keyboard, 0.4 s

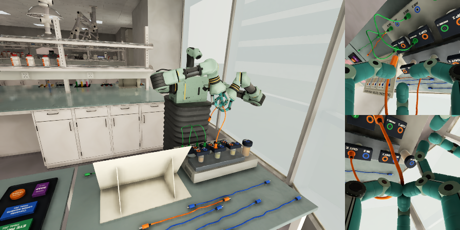R 304 263 950, 42 90 8, 89 -43 18, 0, tips 0 -8 133, 7 4 133, -5 5 132. L 313 315 1034, -51 84 -16, 80 54 25, 23, tips 0 20 133, 17 -9 133, -17 -10 132. Base. Camera 658, 1 33 94, 100 -4 0

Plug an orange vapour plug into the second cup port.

R> a1 f1 z12 L> a1
